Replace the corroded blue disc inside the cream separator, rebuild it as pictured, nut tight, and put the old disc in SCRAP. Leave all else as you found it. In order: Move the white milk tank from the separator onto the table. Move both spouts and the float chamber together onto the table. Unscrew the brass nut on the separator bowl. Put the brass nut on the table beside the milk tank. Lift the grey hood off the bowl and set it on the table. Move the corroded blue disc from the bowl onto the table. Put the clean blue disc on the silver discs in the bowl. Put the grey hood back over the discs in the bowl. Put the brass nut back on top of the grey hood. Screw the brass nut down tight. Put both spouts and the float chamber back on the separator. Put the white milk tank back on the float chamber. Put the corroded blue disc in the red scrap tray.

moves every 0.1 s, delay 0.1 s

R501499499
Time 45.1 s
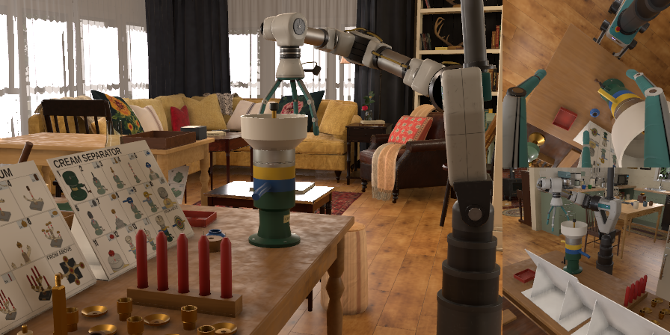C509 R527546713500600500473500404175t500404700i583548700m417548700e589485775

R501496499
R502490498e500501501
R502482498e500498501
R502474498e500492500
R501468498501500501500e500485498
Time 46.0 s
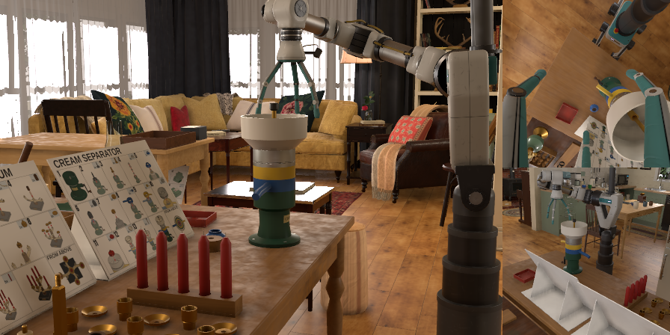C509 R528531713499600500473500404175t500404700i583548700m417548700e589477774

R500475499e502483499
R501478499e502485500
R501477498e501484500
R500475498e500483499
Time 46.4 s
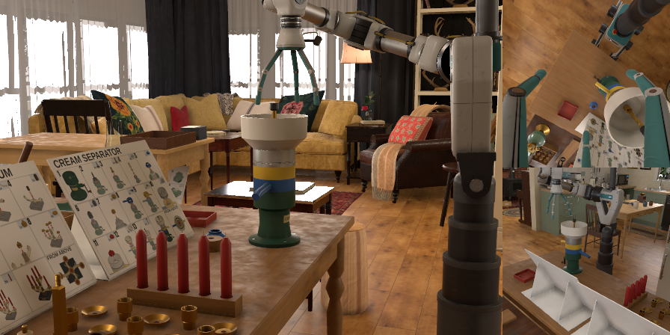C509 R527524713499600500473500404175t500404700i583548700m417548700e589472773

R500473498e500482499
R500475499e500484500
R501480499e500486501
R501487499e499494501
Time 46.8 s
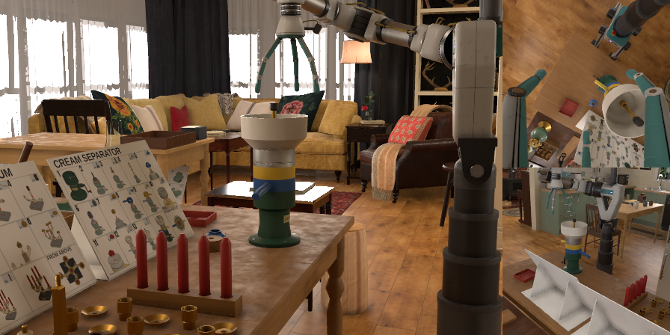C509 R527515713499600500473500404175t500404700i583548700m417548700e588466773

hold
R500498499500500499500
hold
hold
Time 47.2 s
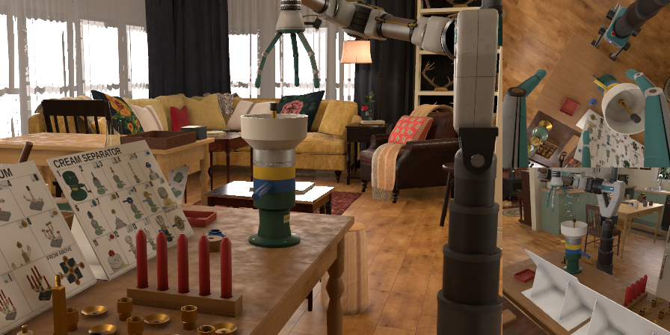C509 R527513713500600500473500404175t500404700i583548700m417548700e588464772

hold
B500501500
B503508500
B508521500
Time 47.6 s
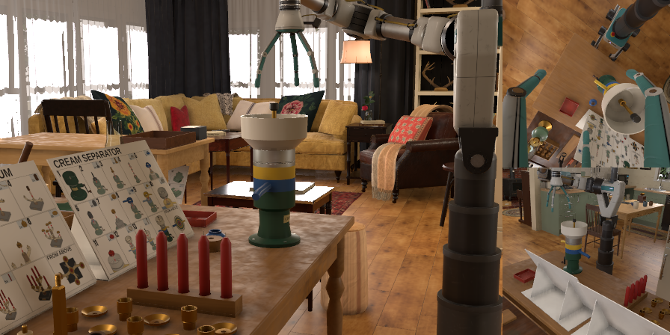C509 R527513713500600500473500404175t500404700i583548700m417548700e588464772

B514535500
R497498490501500500500 B518546500
B521553499
R500498493 B522555499
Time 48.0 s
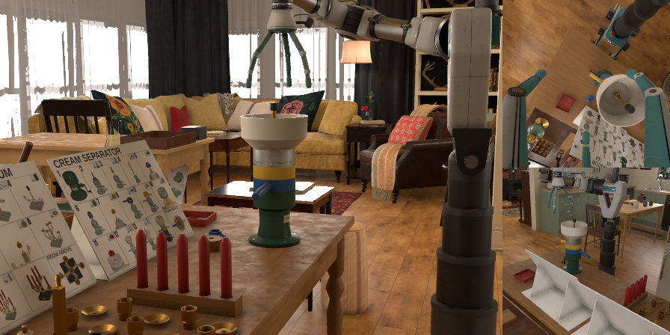C509 R519513703500600499473499404175t500404700i583548700m417548700e578464760

B520550500
B516540500
B512528500
B506514500
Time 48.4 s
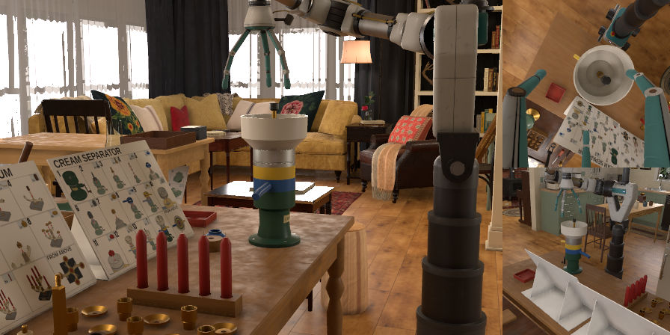C509 R504512681500600501473501404175t500404700i583548700m417548700e565464742

hold
hold
hold
hold
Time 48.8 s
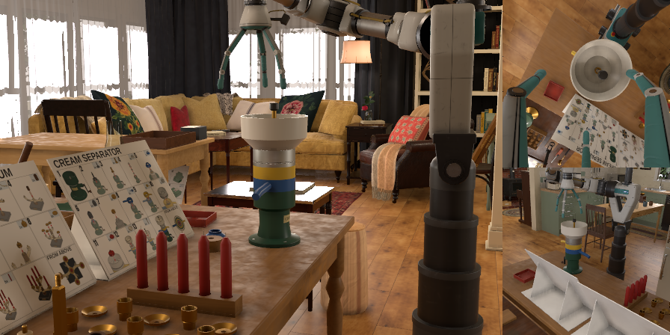C509 R503512681500600500473500404175t500404700i583548700m417548700e564465741

hold
hold
hold
hold
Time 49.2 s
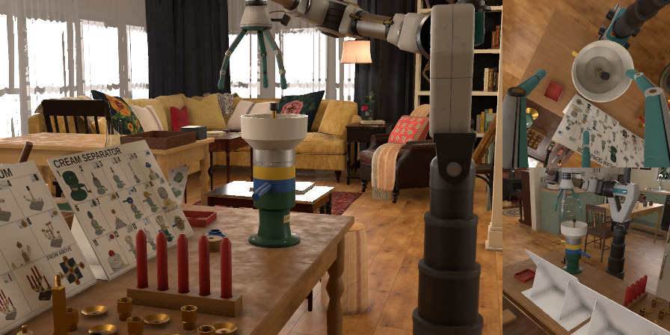C509 R503513681500600500473500404175t500404700i583548700m417548700e563464740

hold
hold
R501499499t500499500 B500500500
Rt500494497i506503497m494503497
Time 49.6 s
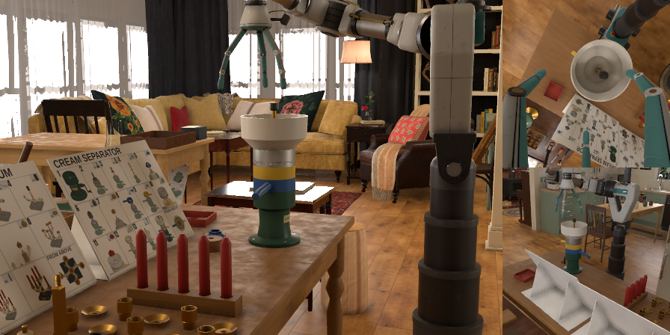C509 R502513680500600500473500404175t500404700i583548700m417548700e563464740

Rt500484491i514508491m486508491
Rt500477487i520512486m480512486
Rt500480487i518511486m482511486
hold
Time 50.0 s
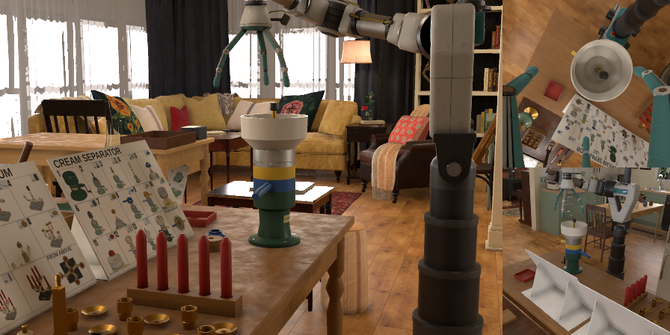C509 R502513680500600500473500404175t500387690i597556691m403556691e563464740

Rt500496497
hold
hold
R508506494500495500500t500505502i496498502m504498502e505500504
R515515489500490500500t500511506i491495506m509495506e508498506
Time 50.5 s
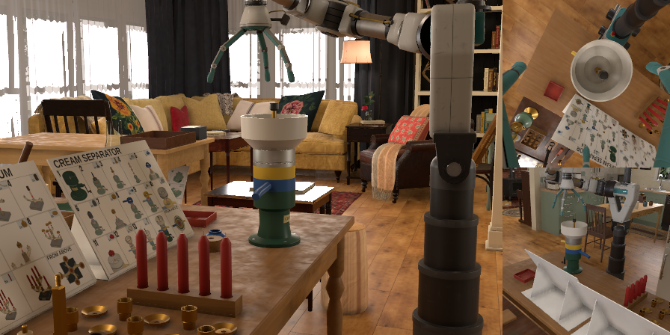C509 R502513680500600500473500404175t500376683i608562682m392562682e563464740

R522525484500484500500t500513507i489494508m511494508e509503508
R526531482500480500500t500510507i492495507m508495507
R525536482500478500500t500507504i494496504m506496504
R520538485500478500500t500505503i495496504m505496504
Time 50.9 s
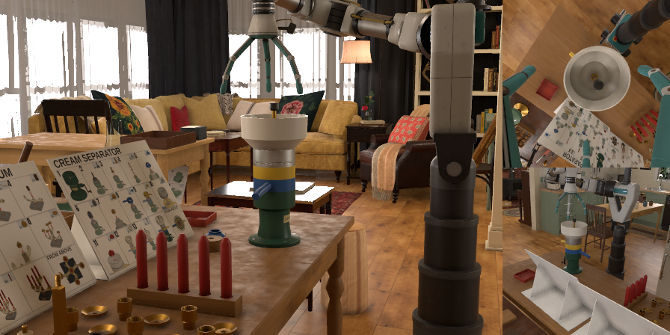C509 R508520676500600500488500401175t500389691i597556690m403556690e565465742

R513536490500480500500t500511504i486492506m514492506
R508531494500483500500t500501501i499500501m501500501
R504520497t500504502i493496503m507496503
R502509498500495500500t500519505i475486507m525486507
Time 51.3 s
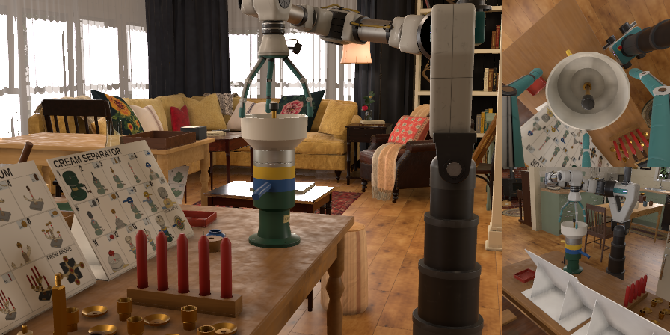C509 R514532672500600500513500401175t500399695i587550695m413550695e565471743

Rt500502501i497498502m503498502
Rt500495500i507504499m493504499
Rt500486496i513509496m487509496
Rt500493497i508505496m492505496
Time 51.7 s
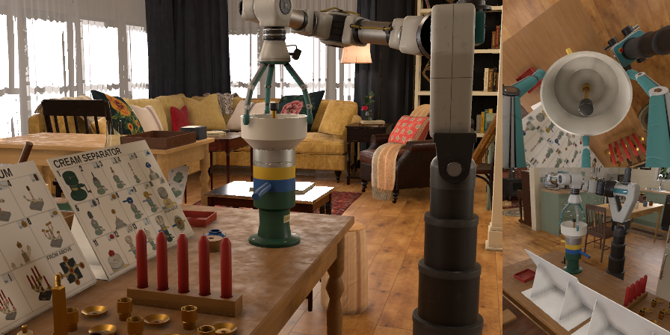C509 R514535672500600500517500401175t500401697i584548698m416548698e566472743

Rt500497498m497502498
hold
R501498498
R501498497
Ri499500500
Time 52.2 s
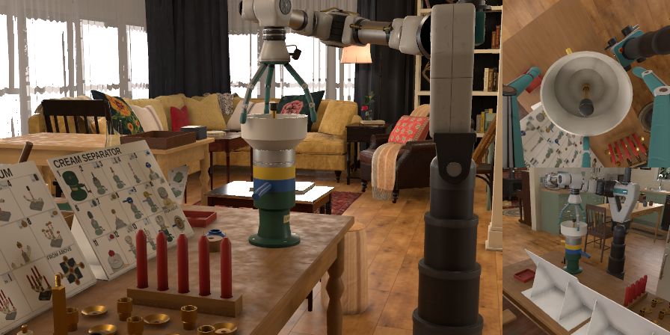C509 R514535672500600500517500401175t500395694i592553694m408553694e566472743

hold
hold
Rt500501501m502499502
Rt500507504i496497504m507496505
Rt500512505i492495506m512493505
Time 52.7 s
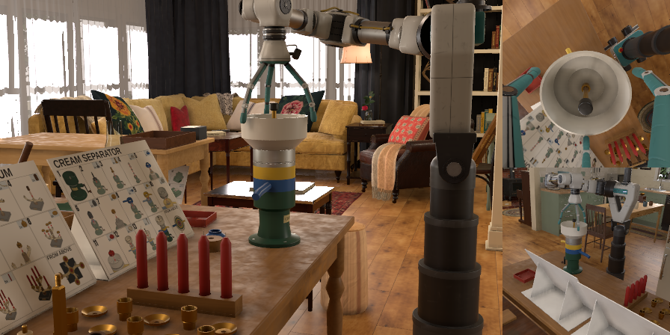C509 R514535672500600500517500401175t500395694i591553694m409553695e565472743

Rt500512504i491494505m513492503
Rt500509501i489493502m510494501
Rt500501500i490494500m499500500
Rt500504502i498499501m505497502
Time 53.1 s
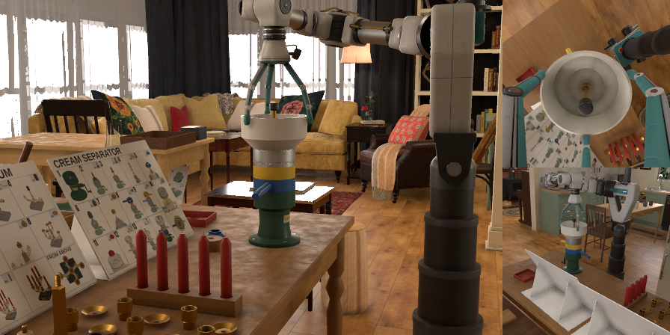C509 R514535672500600500517500401173t500406699i581547699m421546699e565472743

Rt500513504i489493505m518490505
Rt500523505i478487507m529484506
Rt500526505i469482507m533480506
hold
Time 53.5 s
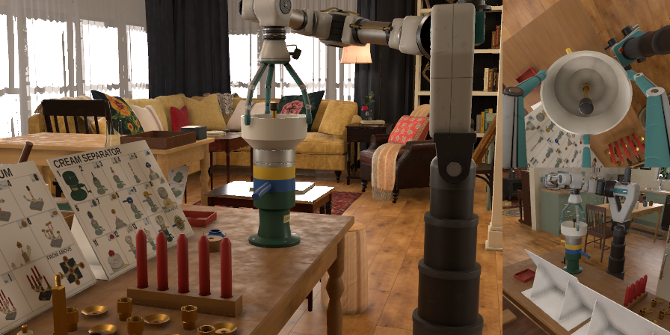C509 R514535672500600500517500401170t500408699i580546700m422546699e565472743

R501493498m532479506
R501485498
R501474498
R501465498
R499464494
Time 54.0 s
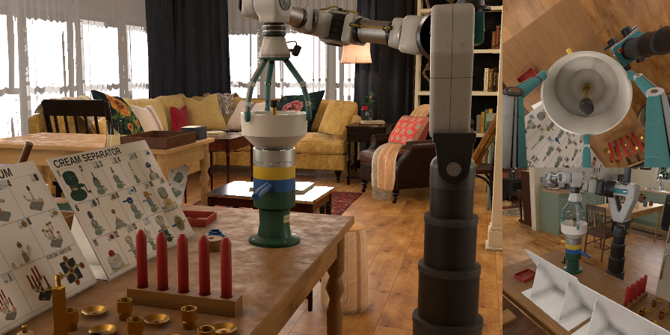C509 R514531672500600500517500401169t500409700i579547700m422546699e565471743

R497468490
R494480482
R490491476
R486501467
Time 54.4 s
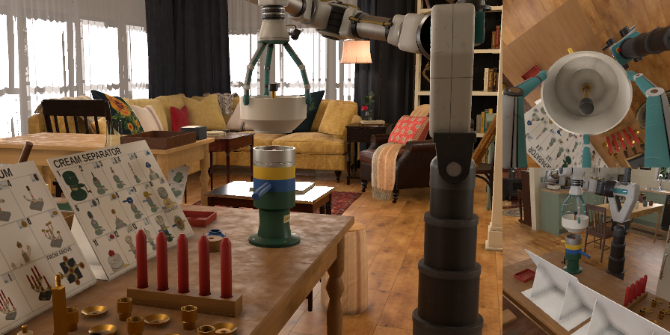C509 R513521669500600500517500401169t500409700i579547700m422546699e563466740

R482509458e472500473
R479514450500500500500e467502466
R476517444e465502460
R475518441
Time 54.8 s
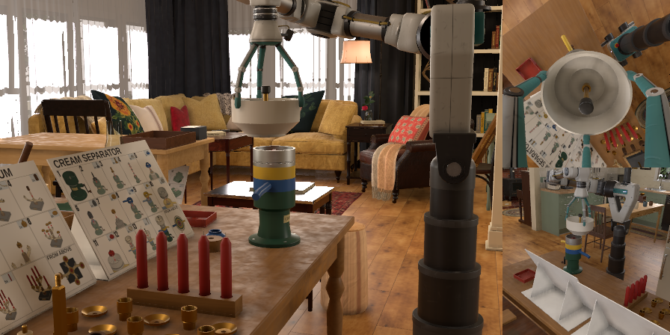C509 R507524657500600500517500401169t500409700i579547700m422546699e553466730

R475519440
R475519440
R475519440
R475521441
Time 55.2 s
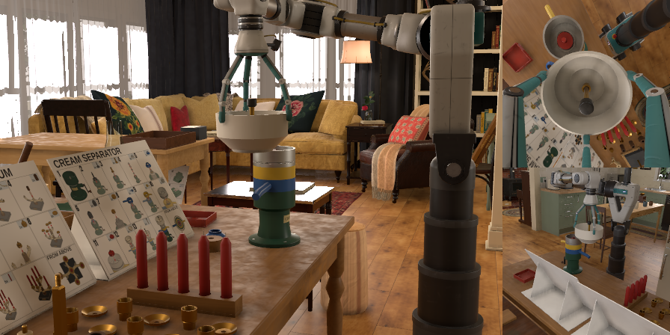C509 R498531637501600500517500401169t500409700i579547700m422546699e540467714

R476524443
R477530446
R478535448
R480541453
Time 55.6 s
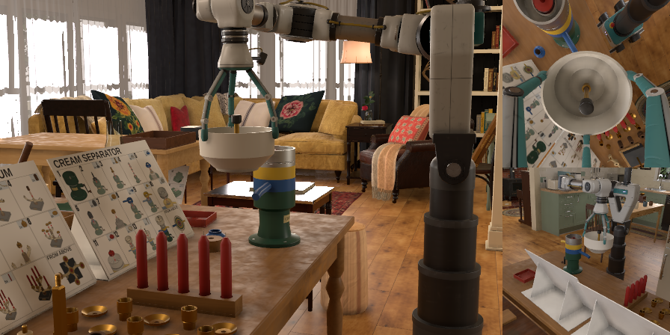C509 R489540618501600500517500401169t500409700i579547700m422546699e532471695

R482546457
R486551463
R488556470
R491559476i469482506m531479505
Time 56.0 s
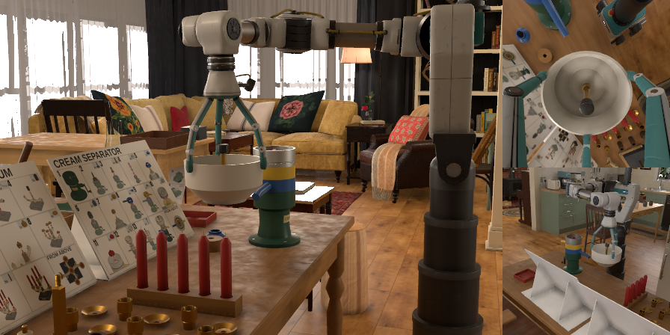C509 R482556603501600500517500401169t500409700i579547700m422546699e528480679

R494562483
R497560488
R499558494
R500548496
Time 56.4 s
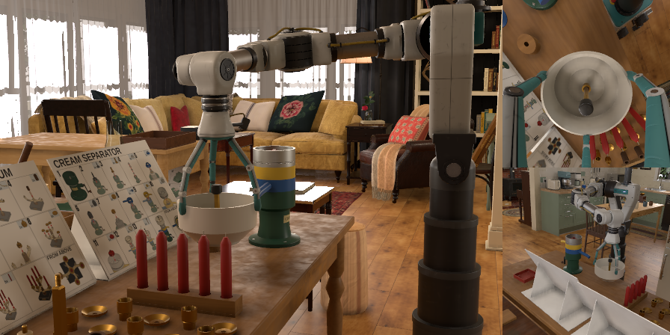C509 R479578596501600500517500401169t500409700i579547700m421546699e527492670

R501540499
R501528499
R501519500t499523505m532480506
R501509499
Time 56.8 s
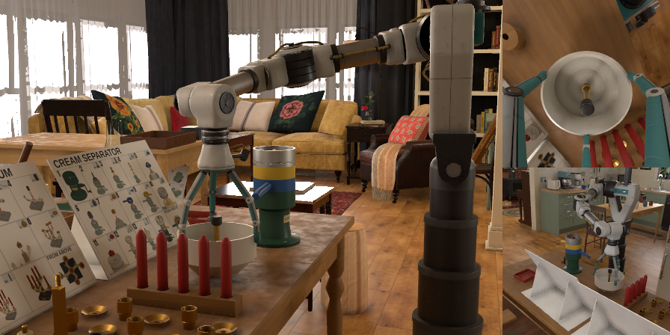C509 R479593595500600500517500401169t500409700i579547700m421546699e528501667

hold
hold
Rt499520504i474485506m527483505
R501500499500501500500t500508502i489494503m511493503
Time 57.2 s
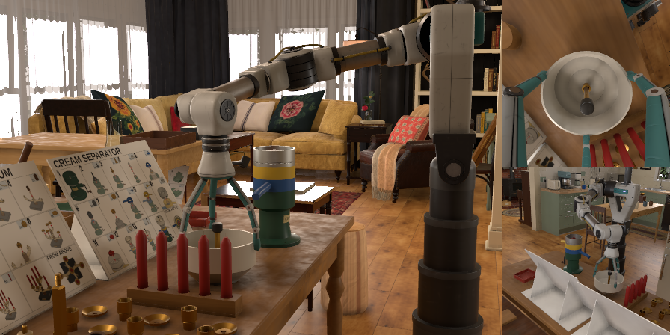C509 R479596595500600500517500401169t500409700i579547700m421546699e529502666

Rt500499500i501500500m499500500
Rt500499500i501500500m499500500
R501499500500501500500t500499500i501501500m499501500
R501497500t500499501i501501501m499501501
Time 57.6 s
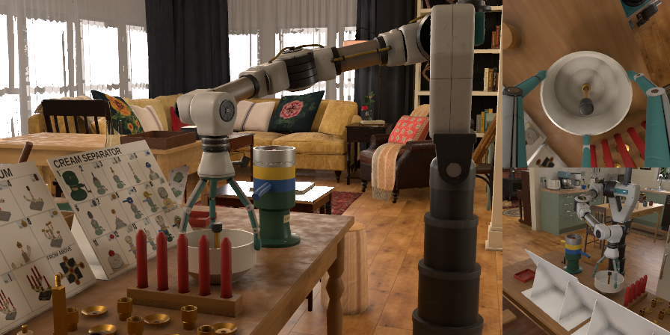C509 R479596595500600500516500401174t500407699i581547699m420547699e529502666

R501488500t500496500i503502499m496502500
R501475500500499500500t500491497i508504496m492504497
R502457502t500491495i508504495m492504495
R504444505m494503497
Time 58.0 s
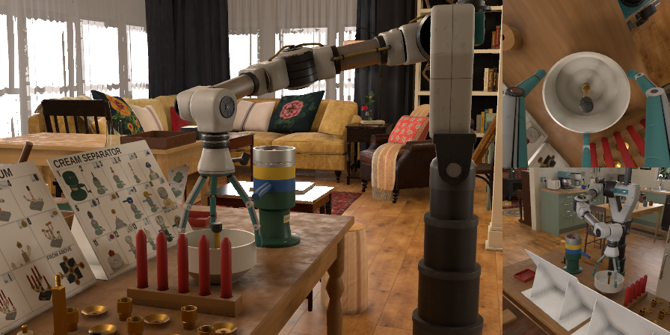C509 R479593595500600500516500401175t500402698i585550698m415550698e528501667

R507437513
R511438521i501500500
R515443531
R519450540
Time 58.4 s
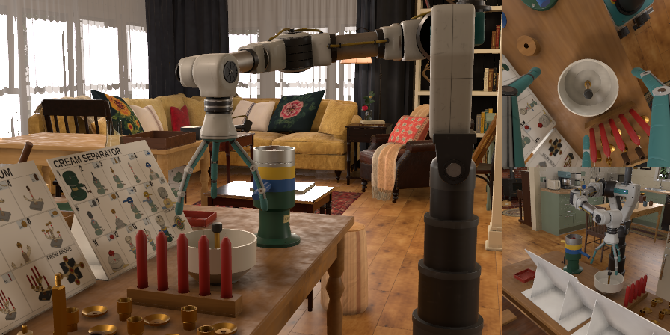C509 R481574599500600500516500401175t500396695i590553695m409553695e527489675

R522458547
R525465552
R526469555
R527472556
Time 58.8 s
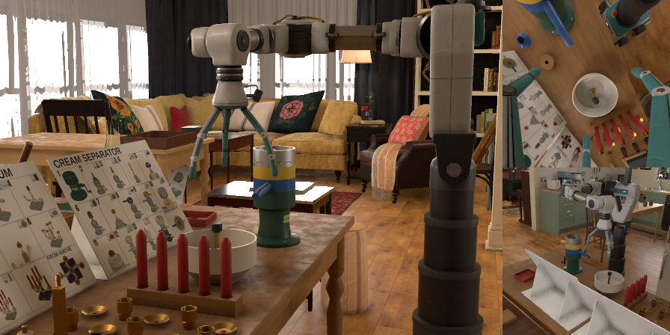C509 R487558614499600500516500401175t500396694i591553695m409553695e530481693

R527473556
R527474556
R527475556
R527476556
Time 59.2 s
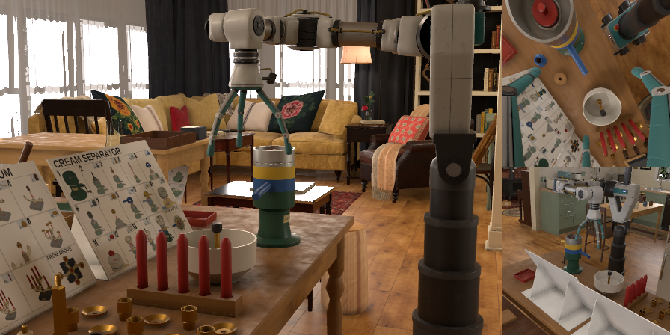C509 R496549634499600500517500401175t500396694i591553695m409553695e539476713

R527480557
R527487558
R527503556
R525520552
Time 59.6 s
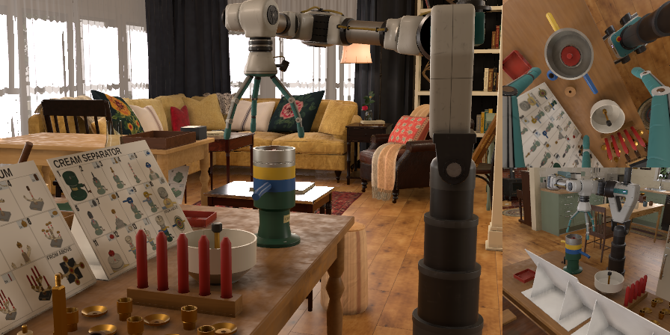C509 R507542657499600499517500401175t500396694i591553695m409553695e555474734

R521538541e534518532
R515552529e525523522
R509560516e515527513
R505562507e508529507
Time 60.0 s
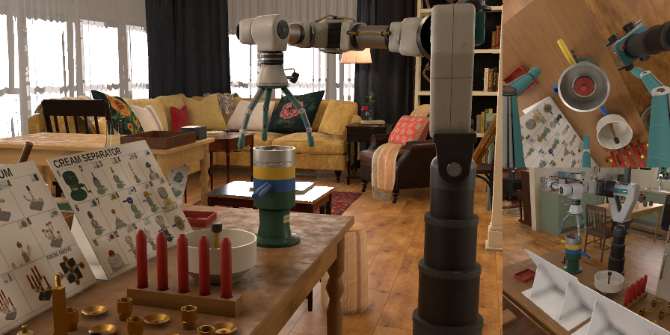C509 R513553670500600500517500401175t500396694i591553695m409553695e564478742

R502553502e503526502
R501539500e502519501
R501523499
hold
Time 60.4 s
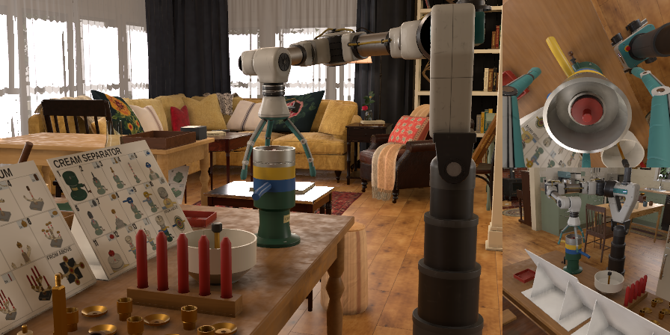C509 R514572672501600500516500401175t500396694i591552695m409553695e565487743

hold
hold
hold
Rt500504503i494496504m507496504
Rt500509505i489494504m512493504
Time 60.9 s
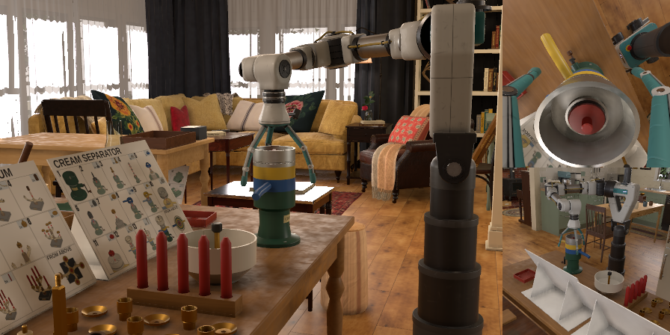C509 R514575672500600500517500401175t500396695i590552695m409553695e565488743

Rt500511504i489493503m512493503
Rt500511502i492495501m509495501
Rt500511500i492495500m509495500
Rt500512500i489494500m511494500
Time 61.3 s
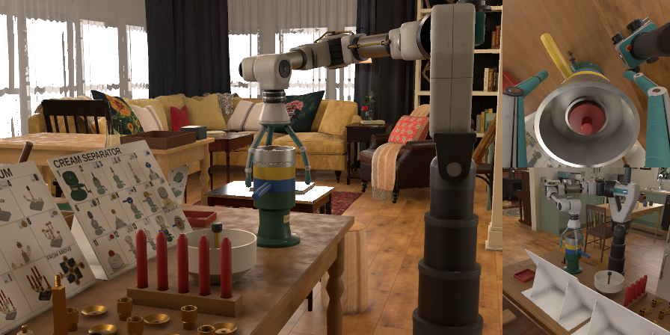C509 R514575672500600500517500401165t500410700i577544699m424544699e565488743

Rt500512500i489494500m510494500
Rt500512500i489494500m510494500
Rt500512500i489494500m511494500
Rt500512500i489494500m510494500
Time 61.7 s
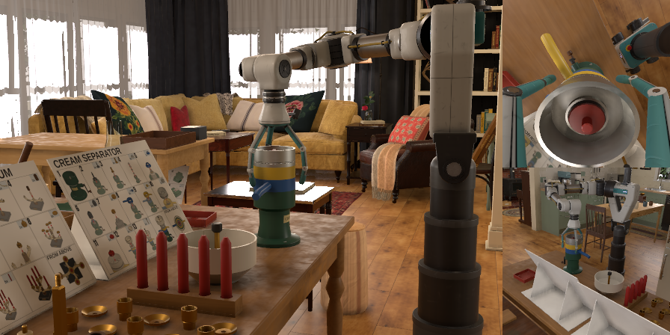C509 R514575672500600500517500401131t500427699i562536699m438536699e565488743

Rt500512500i489493500m511494500
Rt500512500i489493500m511494500
Rt500512500i489494500m500499500
Rt500501500i498500500m501499500
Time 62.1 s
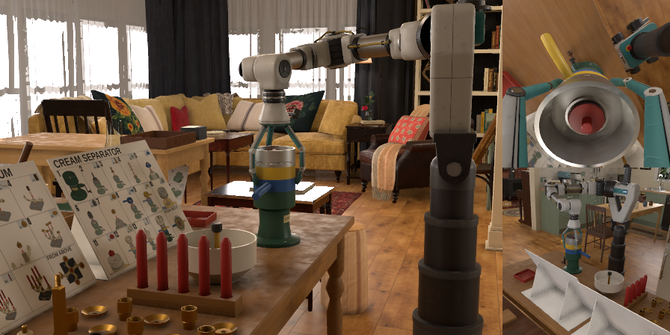C509 R514575672500600500517500401107t500442699i552530699m446531699e565488743

Rt500508500i488494500m512493500
Rt500516499i478487499m525486499
Rt500523498i470482497m532482497
Ri470483497
R501493498
R501482498i469483497
R501465498
R500448499
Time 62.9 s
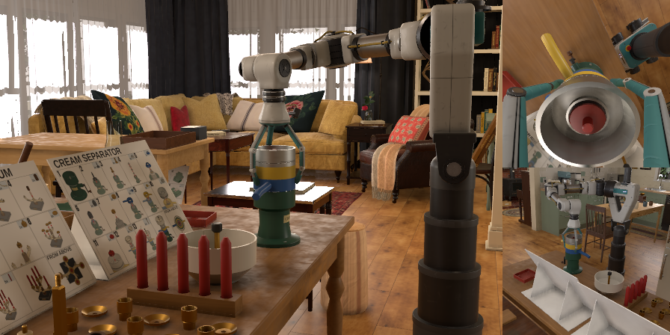C509 R514574672501600500517500401104t500444699i551529699m448530699e565488743

R501435498
R501430499
R503435503
R506448510500498500500e513477507
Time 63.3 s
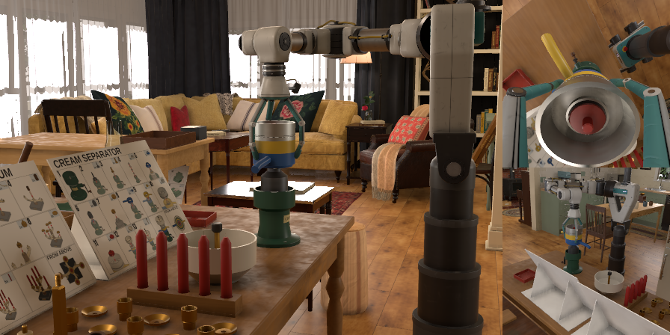C509 R514555672500600500516500401104t500444699i551530699m448530699e565480744

R513467522500496500500i470483497m531484497e525487516
R520487535500493500500e538497524
R526504546500492500500e550507530
R529514553500491500500e558511531
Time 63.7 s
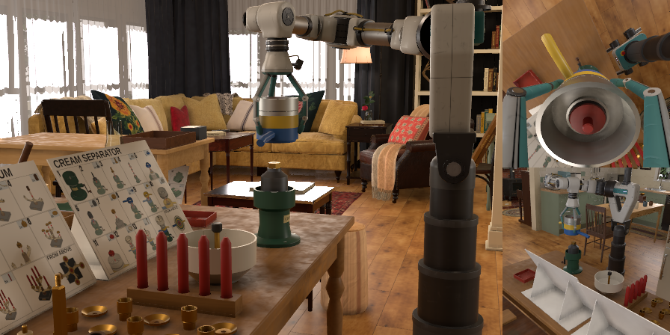C509 R517542679500600500520500402104t500444699i551530699m448531699e572474748

R530518555500490499500e561512529
R530520554500490499500
R529523552500489499500
R529527550500489500500i469484497m531483497
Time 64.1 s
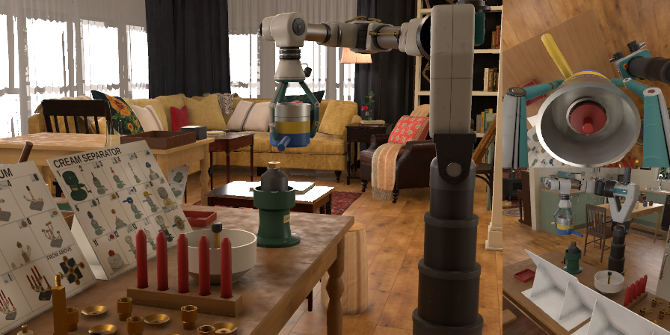C509 R527548698500600500531500405104t500444699i551530699m448531699e592478758

R528532547500489500500
R526538544501489500500
R523544540501490500500
R519549534501493500500
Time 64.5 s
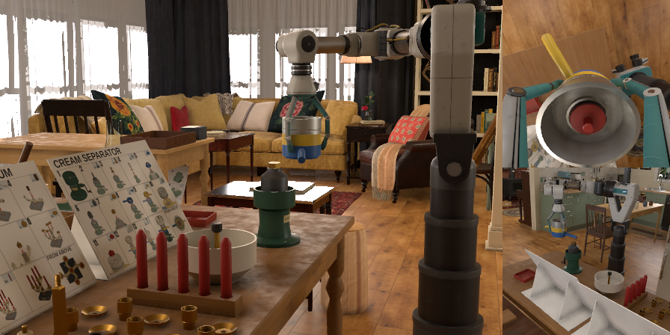C509 R536560715500600499544499410104t500444699i551530699m448531700e611483762

R516553528
R513557522m531484497
R510560516e508510500
R508562511e499511499
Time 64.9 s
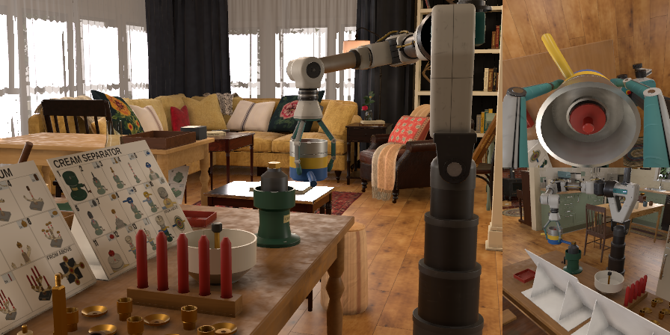C509 R543581727501600500549499413104t500444699i551530700m448531699e620488763

R505560506e493512499
R503556502t500520499i468484496m531484497
R502545500
R502530498
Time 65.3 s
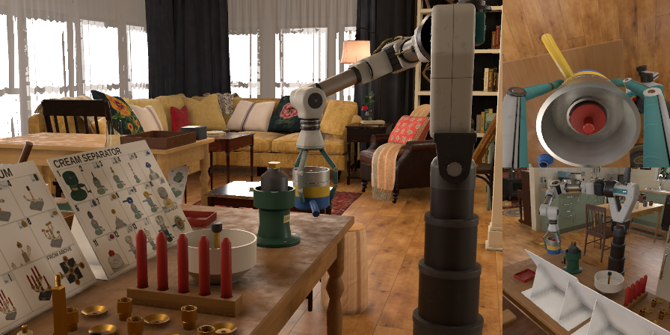C509 R544600729501600500549500413104t500444699i551530699m448531699e617492763

R501516498i469485497
hold
hold
hold
